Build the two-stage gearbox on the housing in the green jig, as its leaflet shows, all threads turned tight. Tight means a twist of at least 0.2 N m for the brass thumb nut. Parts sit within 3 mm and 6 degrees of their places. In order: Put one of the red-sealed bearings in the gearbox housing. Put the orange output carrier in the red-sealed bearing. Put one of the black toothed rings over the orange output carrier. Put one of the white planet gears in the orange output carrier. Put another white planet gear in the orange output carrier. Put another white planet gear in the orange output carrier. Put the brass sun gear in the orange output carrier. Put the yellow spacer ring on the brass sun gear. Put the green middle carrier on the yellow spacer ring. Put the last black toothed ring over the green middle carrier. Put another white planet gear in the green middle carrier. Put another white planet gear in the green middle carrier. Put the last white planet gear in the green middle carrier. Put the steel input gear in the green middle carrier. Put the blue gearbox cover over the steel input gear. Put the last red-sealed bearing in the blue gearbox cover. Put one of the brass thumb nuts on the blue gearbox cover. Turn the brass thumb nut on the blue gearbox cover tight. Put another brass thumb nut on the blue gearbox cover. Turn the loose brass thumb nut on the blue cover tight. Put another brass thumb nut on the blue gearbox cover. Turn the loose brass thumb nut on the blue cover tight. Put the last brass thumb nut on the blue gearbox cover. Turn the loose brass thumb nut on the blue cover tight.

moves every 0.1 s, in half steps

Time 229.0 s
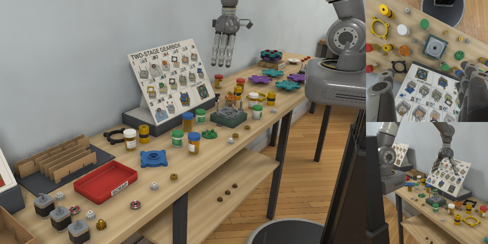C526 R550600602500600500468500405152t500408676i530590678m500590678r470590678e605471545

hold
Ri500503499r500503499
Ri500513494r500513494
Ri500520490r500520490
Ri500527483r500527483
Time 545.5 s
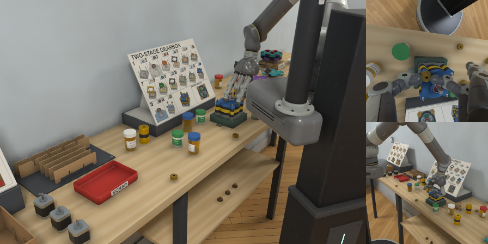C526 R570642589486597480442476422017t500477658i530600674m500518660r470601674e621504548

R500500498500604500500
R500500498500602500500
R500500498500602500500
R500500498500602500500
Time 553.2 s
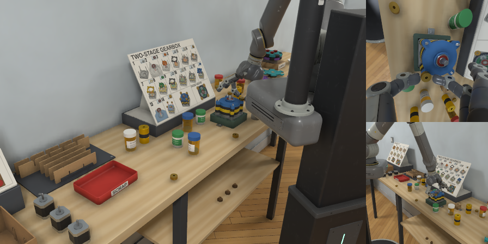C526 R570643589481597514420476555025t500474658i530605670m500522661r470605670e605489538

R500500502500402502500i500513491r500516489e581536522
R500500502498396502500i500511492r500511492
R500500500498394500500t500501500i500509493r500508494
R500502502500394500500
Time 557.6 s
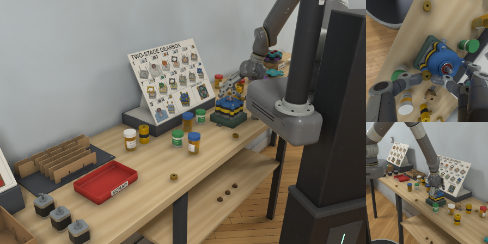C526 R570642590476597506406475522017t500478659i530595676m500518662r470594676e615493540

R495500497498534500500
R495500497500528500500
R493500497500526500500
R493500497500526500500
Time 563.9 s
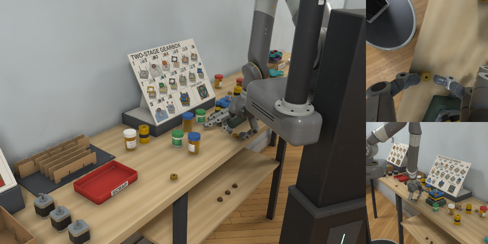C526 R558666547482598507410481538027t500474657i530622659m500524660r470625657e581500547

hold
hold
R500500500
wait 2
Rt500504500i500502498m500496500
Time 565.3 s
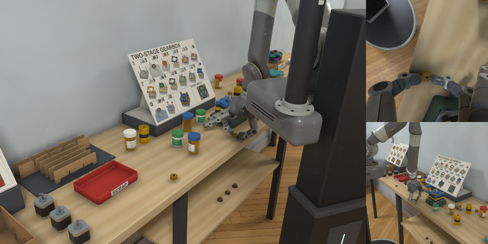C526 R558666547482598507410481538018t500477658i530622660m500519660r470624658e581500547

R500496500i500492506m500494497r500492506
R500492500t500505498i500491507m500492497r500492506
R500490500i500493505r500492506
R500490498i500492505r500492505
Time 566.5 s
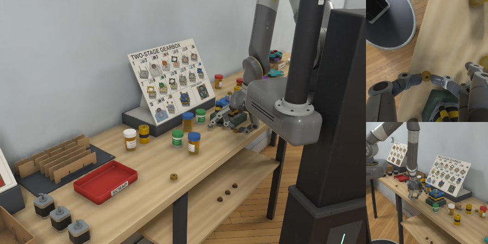C526 R558659547482598508410481539017t500478658i530598675m500518660r470599675e583493541

R493424518500514500500
R486422535498524498500
R479430553498536498500
R472446568500546498500
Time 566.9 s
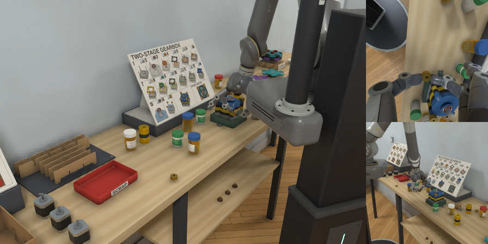C526 R556643555485598510419482555017t500478658i530595676m500518660r470599675e585480526

R468462579500552498500
R467474583500556500500
R467482585502556500500
R470484579504552499500
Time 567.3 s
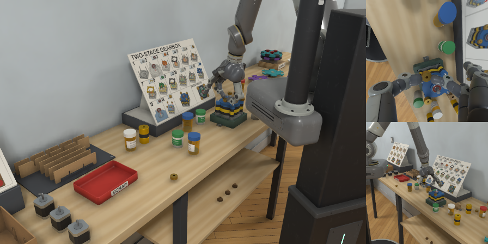C526 R549636573491598515448482584017t500478658i530595676m500518660r470599675e573480522

R470486571504548501500
R478490555504538501500
R487492541504526501500
R494496521504514499500
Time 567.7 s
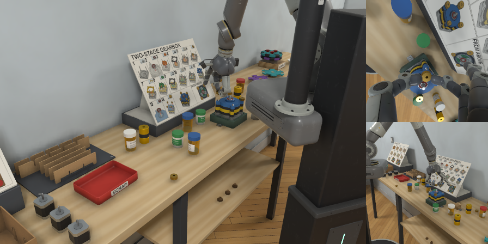C526 R543634586495598519475480595017t500478658i530595676m500518660r470599675e563483521

R497498507502504500500
hold
R502500500
hold
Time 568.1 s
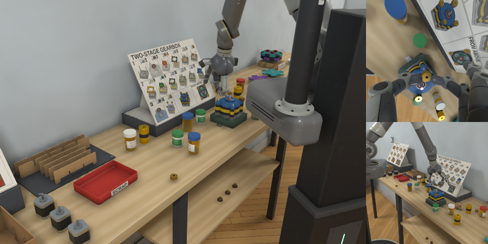C526 R543634586496598520477479595017t500478658i530595676m500518660r470599675e562483520

hold
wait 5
R500504500
R502510502
R502512502
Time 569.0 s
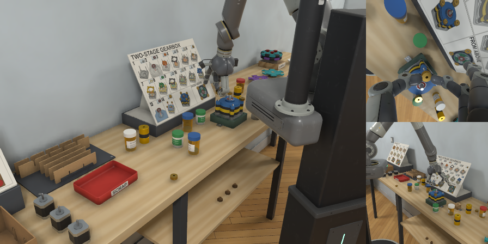C526 R543635587496598520477479595017t500478658i530595676m500518660r470599675e562484521

R500510500
R500510500
R500510500
R500510500
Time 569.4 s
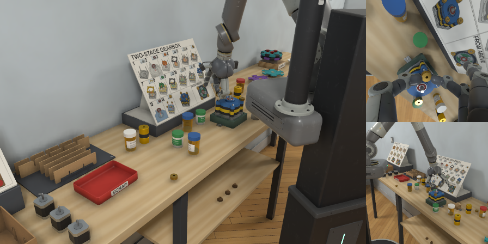C526 R543637587496598520477479595017t500478658i530595676m500518660r470599675e561485523

R500510500
R500512500
R500512500
R500510500
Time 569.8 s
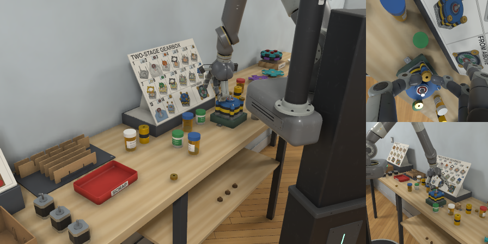C526 R543639587496598520477479595017t500478658i530595676m500518660r470599675e560487525

R500510500
R502510500
R502508500
hold
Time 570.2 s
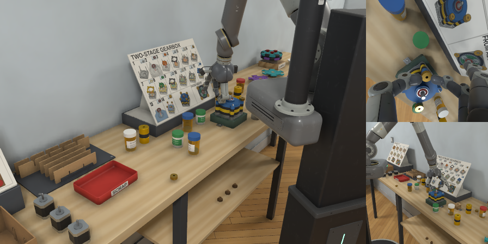C526 R543642587496598520477479595017t500478658i530595676m500518660r470599675e560488526

hold
R500502500
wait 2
R500502500500512500500t500506498m500490494r500499500
R500502500500526500500
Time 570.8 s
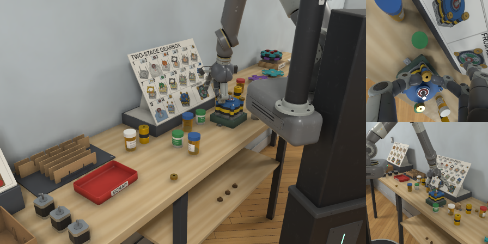C526 R543642587497598521483479596017t500478658i530595676m500518660r470598675e559488525

R500502500500546498500m500489494r500498500
R500504500500566500500r500497501
R498504500500582500500
R498504500500594500500e401546451
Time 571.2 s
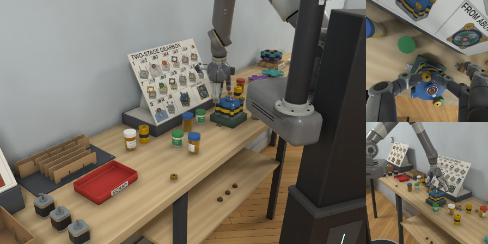C526 R544642586508598518535480592017t500478658i530595676m500519660r470595676e545492518

R498504500500604500500
R498504500500610500500
R498504500500612500500
R498504502500614498500
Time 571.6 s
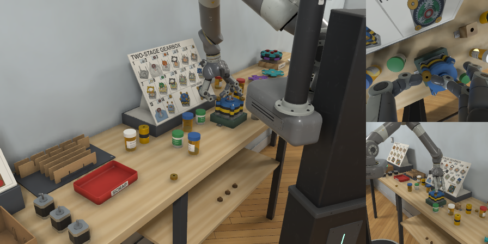C526 R543642586518598506592481535017t500478658i530595676m500518660r470595676e527505510

R500504502500598498500
R500502502502576500500
R500502500502546500500
R500502500500518500500
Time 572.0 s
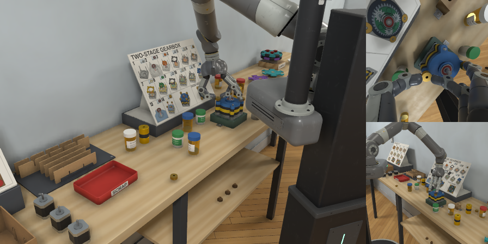C526 R543642586520598497597480488017t500478658i530595676m500518660r470595676e520514510

hold
hold
R500500500500500500500
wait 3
R500502500500498500500t500504498m500492496
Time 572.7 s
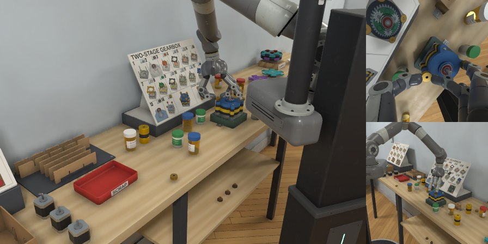C526 R543642586519598497597480488017t500478658i530595676m500518660r470595676e521515510

R500502500500494498500t500501500m500497499
R500504500500486498500t500499500m500501500
R500504500500472500500t500498500m500502500
R502502500502440500500t500496500m500503500
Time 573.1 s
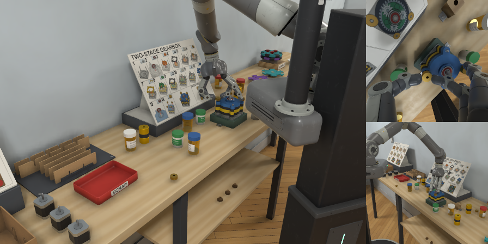C526 R543642586520598500598480505020t500477658i530595676m500520660r470595676e521513510

R502500500502410498500t500497500
R502498500502400498500
R502498500502398498500t500501500i500512494m500501500r500512494
R502498500502398500500t500501500i500520489m500501500r500517491
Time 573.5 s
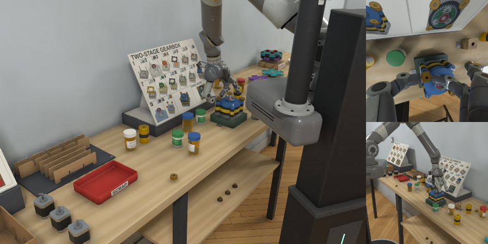C526 R544642587515598516566478572024t500475658i530602673m500522660r470601673e530502510

R502498500502400500500i500520488r500519488
R502498500502408500500i500516489r500516489
R502498500502416502500i500510492r500512491
R500498502502422502500i500506495r500507494
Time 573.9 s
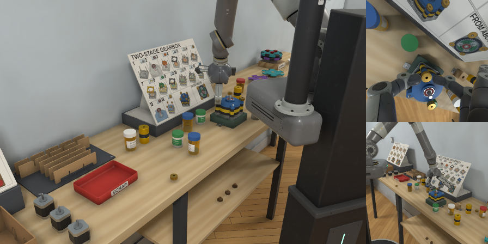C526 R543642587501597524504476597024t500475658i530621660m500522660r470621660e548491519

R502498502500428502500i500503497r500504496
R502498500500432502500i500504496e583484544
R502500502500432502500
R502502500498432500500i500503497
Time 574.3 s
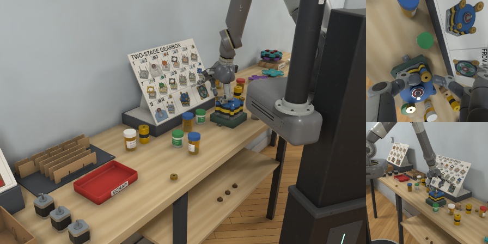C526 R543642587489597522453475584024t500475658i530621661m500522660r470624657e565487528

R502500500498432500500i500503497
R502500502498436502500i500503497
R502500502498442502500i500503497
R502500502498458500500i500503497
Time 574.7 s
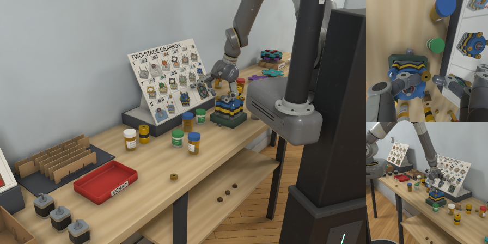C526 R543641587480597515419475553024t500475658i530619662m500522660r470624657e582488536

R502502500498480500500i500503497
Ri500503497
Ri500503497
Ri500503497
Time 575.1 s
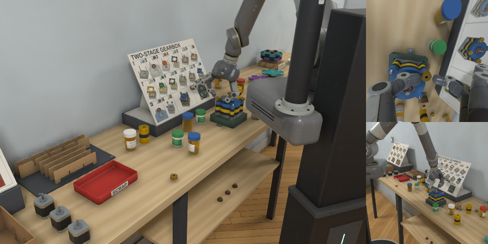C526 R543642587479597513416476549024t500475658i530616664m500522660r470624657e585489537

Rt500505500i500508493m500495500r500501500
hold
Rt500499500m500495500
Rt500499500m500495500
